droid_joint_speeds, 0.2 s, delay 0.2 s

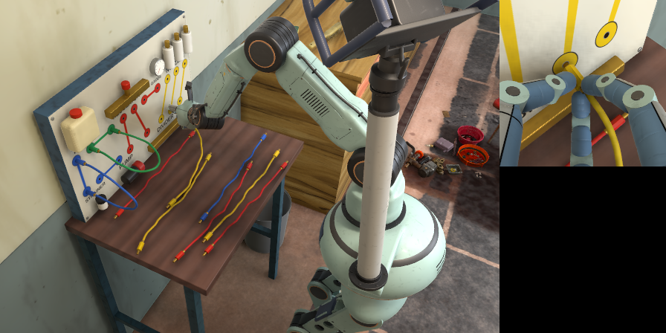R joints 2 40 106 -137 37 -70, 655 -132 945, 74 -44 -51, -67 -47 -57, 7, tips 0 -16 146, 7 3 146, -10 3 146. Torso joints 289. Base. Camera -132 911 1948, 32 -64 -70, -89 -45 1

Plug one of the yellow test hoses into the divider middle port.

[-0.01, 0.03, -0.11, 0.09, -0.05, -0.11, 1.00, 0.000, 0.000, 0.000, 0.000, 0.000, 0.000, 0.015, -0.004, -0.015, 0.000, -0.002, 0.000, 0.00]
